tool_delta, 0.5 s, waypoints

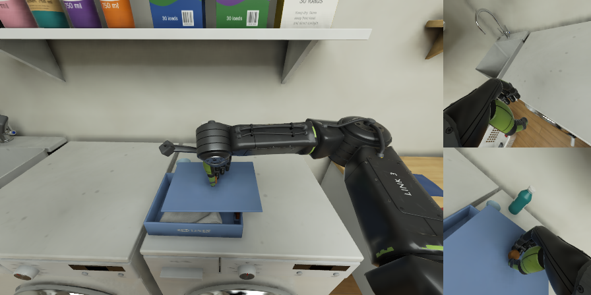R -25 371 386, 2 100 0, 2 0 100, 15, tips 16 31 126, 22 63 127, 4 59 126, -12 75 121, -28 76 109. L -459 288 213, 5 100 -2, 83 -5 -55, 45, tips 15 -17 124, 21 -76 125, 4 -77 125, -13 -77 122, -28 -79 109. Base. Camera 1339, 0 55 83, 100 0 0

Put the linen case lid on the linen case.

R551486499500500500485t499516496i499491498m501489494r500500500 L462470496504498503500t500500500i500500500m500500500l500500500 B500500500
